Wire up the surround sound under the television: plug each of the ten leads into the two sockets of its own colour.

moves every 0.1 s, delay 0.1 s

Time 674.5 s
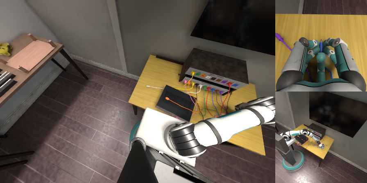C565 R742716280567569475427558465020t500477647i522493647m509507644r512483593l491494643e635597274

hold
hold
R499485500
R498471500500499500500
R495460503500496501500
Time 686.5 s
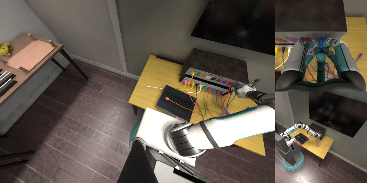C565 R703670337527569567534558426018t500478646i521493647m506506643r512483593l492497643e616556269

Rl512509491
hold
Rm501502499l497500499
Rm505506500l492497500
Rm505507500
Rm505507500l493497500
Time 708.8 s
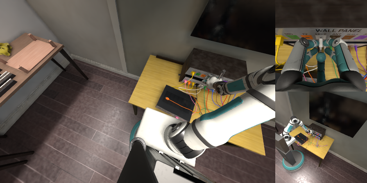C565 R652670356527569567534558426025t500477647i521493646m511514646r512483593l484494645e593541278

Rm499499501l501501502
hold
hold
R500500499
hold
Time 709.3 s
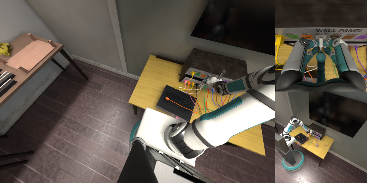C565 R652670356527569567534558426024t500478647i521493646m510513647r512483593l485495647e593541278

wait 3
R499499499
hold
hold
Rm498498500l504501500
Rm491488492l515505492
Rm491488492l515505491
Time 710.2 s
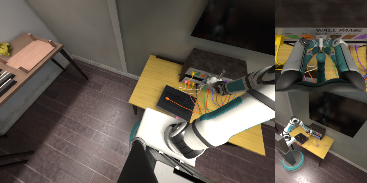C565 R652670356527569567534558426022t500478647i521493646m508511646r512483593l489496646e593541278

Rm491488491l515505490
Rm491489491l515506489
Rm490489490
hold
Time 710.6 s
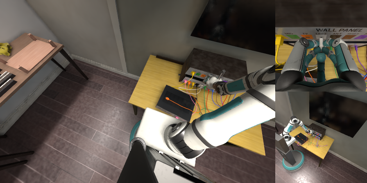C565 R652670356527569567534558426019t500478647i521493646m507506643r512483593l493496643e593541278

Rm489491491l513507489
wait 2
R500499501
R500499503
R502498506
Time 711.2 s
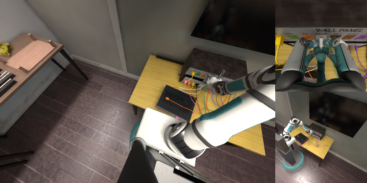C565 R652670356527570567534558426019t500478647i521493646m506506643r512483593l493497643e593541279

R504497509
R505496512
R505496513
R505495513
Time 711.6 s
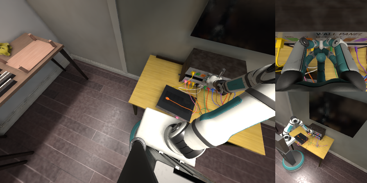C565 R653669359527570566534558426020t500478647i521493646m504510643r512483593l491499643e593542280

R504494511
R504495511
hold
hold
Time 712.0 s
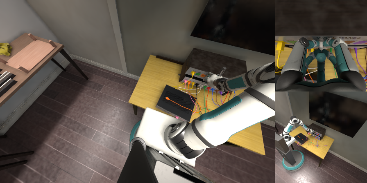C565 R653668360526570566533557425022t500478647i521493646m501513643r512483593l488503643e593541281

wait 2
R501499503
R499501498
R498503495
R497503494m492487491l515503489
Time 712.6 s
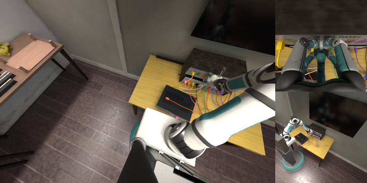C565 R653669359527570566534558426020t500478647i521493646m504509643r512483593l491499643e593541279

R497502495m490490491l513506490
Rm489492492l511508491
hold
hold
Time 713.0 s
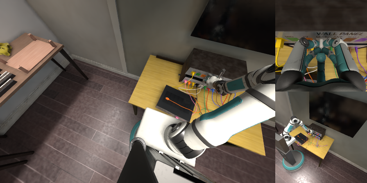C565 R652670357527569567534558426019t500478647i521493646m506507643r512483593l493497642e593541279

Rm505506500l492497500
hold
Rm505506500
Rm505507499l492497500
Rm504507502l492498503
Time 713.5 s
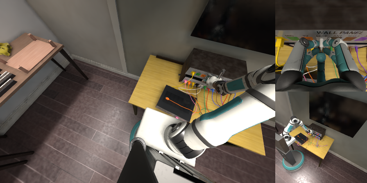C565 R652670357527569567534558426023t500478647i521493646m510512643r512483593l486494642e593541279

Rm502504503l495499504
R500499499m499500503l499501503
Rm499499502l500501502
Rm499499501l500501501
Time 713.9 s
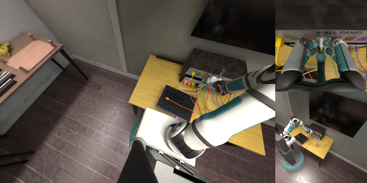C565 R652670357527569567534558426027t500478647i521493646m513517645r512483593l481493645e593541279

Rm500500501
Rl500500501
hold
R499497498
R495486491500499500500
R488476482500495499500
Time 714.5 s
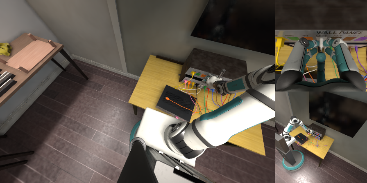C565 R651668356526569567534558426027t500478647i521493646m512516646r512483593l480494646e591539277

R474478476499486498500
R460488473498478498500
R454498473498473498500
R453504474499470499500
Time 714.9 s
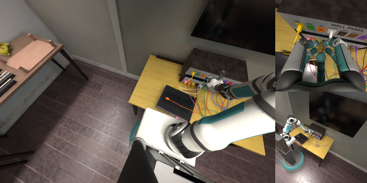C565 R636662345509570571556555438027t500478647i521493646m512516646r512483593l481494646e584533268

R453509475499468501500
R452512476498468502500
R453515477498468502500
R453518478499467502500
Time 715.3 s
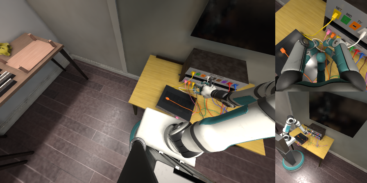C565 R614666335476572565578555469027t500478647i521493646m512516646r512483593l481494646e587534267

R454520479499467503500
R456521479499468503500
R458524481500469502500
R463528483501471502500
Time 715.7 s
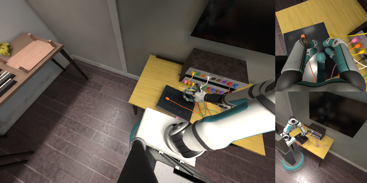C565 R594676325447571546582557507027t500478647i521493646m512516646r512483593l481494646e593539273

R475531488501480502500
R488529494500490501500
R495518497500496500500
hold
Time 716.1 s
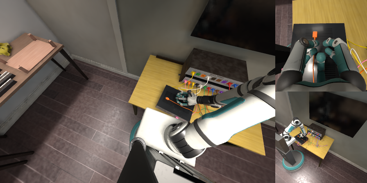C565 R587687322437569535578558524027t500478647i521493646m512516646r512483593l481494646e601547281

hold
R500499499500500500500
hold
hold
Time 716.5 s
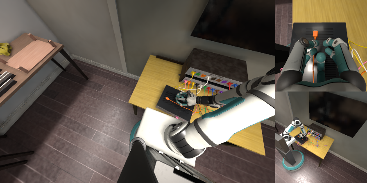C565 R587687321437569535578558524027t500478647i521493646m512516646r512483593l481494646e601547281

hold
R484504501500501500500
R469510503500502500500
R464512503500502500500
R467512502500502500500
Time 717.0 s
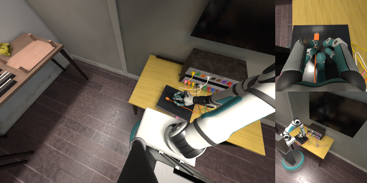C565 R578690323438569536578558523027t500478647i521493646m512516646r512483593l481494646e599548285

R479511501
R493508499
R501505499
R501504499
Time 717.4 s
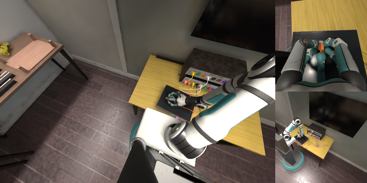C565 R571695323438570536578558522027t500478647i521493646m512516646r512483593l481494646e599551289

hold
hold
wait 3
Rt500506500i494502500m494492498l510503497
Rm491488493l515505493
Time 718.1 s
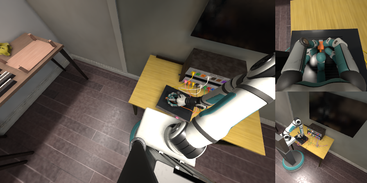C565 R571696323438570537578558522026t500478647i521493646m512516646r512483593l481494646e599552290

Rm491488492l515505492
Rm491488491l514505491
Rm492490492l512504492
Rm492491493l512504493
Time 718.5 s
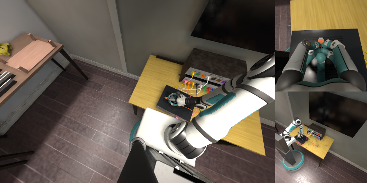C565 R571696323438569537578558522013t500484647i515495646m504504640r512483593l495497640e599552290

Rm492491493l511505493
Rm491491492l512505492
Rl512506491
Rm491490491
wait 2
Rt500494500i506498500m506512506l487498506
hold
Ri505499500m506512505l487498505
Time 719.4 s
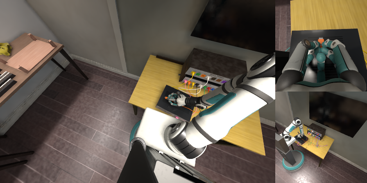C565 R571696323438569537578558522020t500479647i519494646m508509644r512483593l490496644e599552290

Rm504507503l491498503
Rm502504501
hold
hold
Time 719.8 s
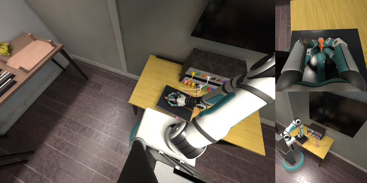C565 R571696323438569537578558522026t500478647i521493647m512516646r512483593l481494647e599552290

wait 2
R502491497
R506483495
R513482491
R520485487
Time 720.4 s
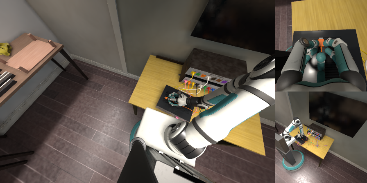C565 R573691322438570537578558522027t500478647i521493647m512516646r512483593l481494647e598547285

R524489485
R523493486
R514496491
hold
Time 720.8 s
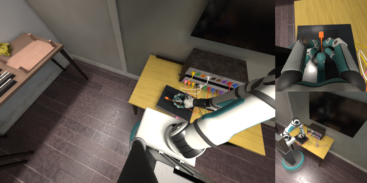C565 R583687317438569537578558521027t500478647i521493647m512516646r512483593l481494647e600545278

hold
hold
hold
hold
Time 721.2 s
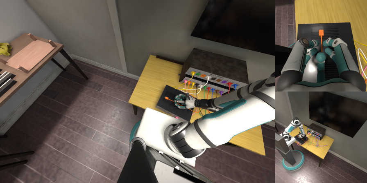C565 R583687316438569537578558522027t500478647i521493647m512516646r512483593l481494647e600545278

hold
R486505508
R472511517501499500500
R466514521501498500500
R469513519
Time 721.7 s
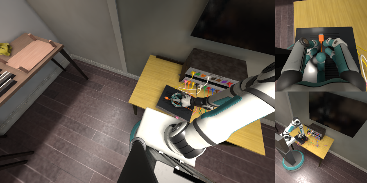C565 R574691322437569536578558523027t500478647i521493647m512516646r512483593l481494647e598548286

R481511511
R493509502
R500505499500500500500
R501503499
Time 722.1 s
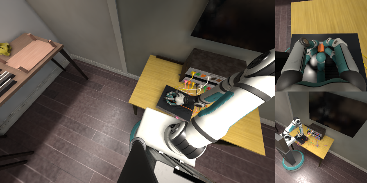C565 R569696325437569536578558523027t500478647i521493647m512516646r512483593l481494647e597551292

hold
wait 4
Rt500506500i494502500m494491497l511503497
Rm491488493l515505492
Rm491488492l515505491
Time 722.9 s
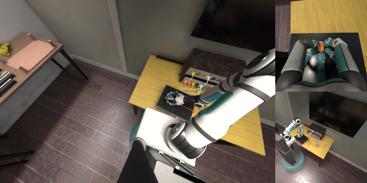C565 R569696325437569536578558523023t500480647i519494647m510514646r512483593l484495646e598552292

Rm489487490l515506490
Rm488489491
Rl513508492
hold
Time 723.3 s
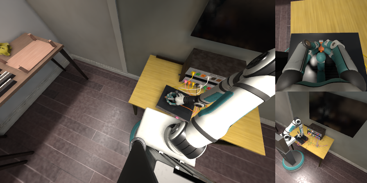C565 R569696325437569536578558523020t500483647i516495647m511511645r512483593l487493645e598552292

hold
hold
R500486499
R501472499500501500500
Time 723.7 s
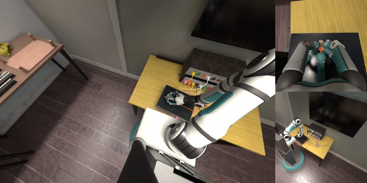C565 R569695325437569535578558523020t500483647i515495647m511511645r512483593l487493645e596550290

R506464498499505500500
R513462497498510501500
R522466497497516503500
R529473497497521504500
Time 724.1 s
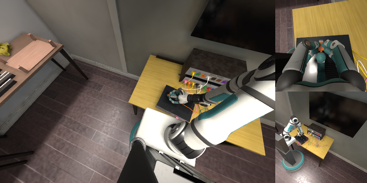C565 R573680325441570541579559513020t500483647i515495647m511511645r512483593l487493645e588538277

R534480498498522503500
R535485500499521502500
R533487503501518500500
R532487506502516498500
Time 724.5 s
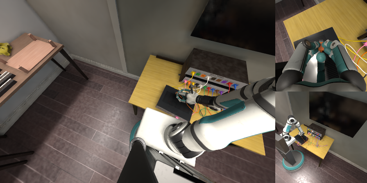C565 R588672325454569556577563487020t500483647i515495647m511511645r512483593l487493645e586534268

R531487506502515497500
R530487506502515496500
R528487506502514496500
R528487507502514496500
